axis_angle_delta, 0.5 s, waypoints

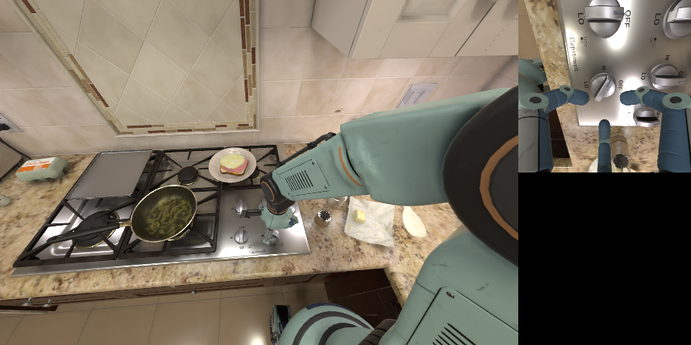R 283 186 63, 0 0 -100, 94 -35 0, 48, tips 0 -32 132, 27 16 132, -28 16 133. Base. Head 5 50. Camera 46 216 635, 64 6 -77, 9 -100 0

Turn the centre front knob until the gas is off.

position: 0.0 0.2 -2.5; rotation: 0.15 -0.32 -0.94 0.2; gripper: 4.9; thumb: 0.0 0.0 0.0; index: 0.0 0.0 0.0; middle: 0.0 0.0 0.0
base: 0.0 0.0 0.0
head: -0.2 -0.1
